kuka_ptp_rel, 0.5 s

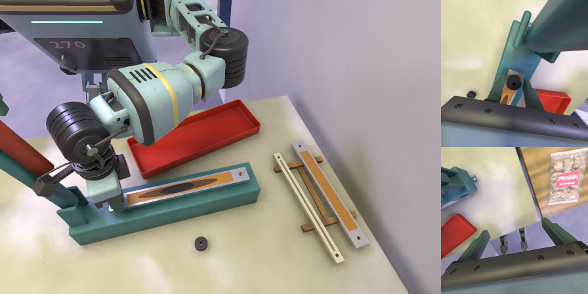R joints 149 31 -92 102 -65 96 -108, 464 -115 243, 0 0 -100, 0 -100 0, 110. L joints 126 26 -90 80 93 -93 -16, 590 139 103, 0 1 -100, -94 -33 -1, 38. Torso joints 337. Base. Camera 874 311 636, -60 8 -79, 8 100 4

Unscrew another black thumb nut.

R: PTP_REL {A1 0.56, A2 -0.11, A3 0.31, A4 -0.32, A5 0.35, A6 0.46, A7 -0.03}
L: PTP_REL {A1 -0.33, A2 -0.18, A3 1.54, A4 -0.47, A5 -0.37, A6 -1.49, A7 -59.99}
SET_torso({t1 -4.5})
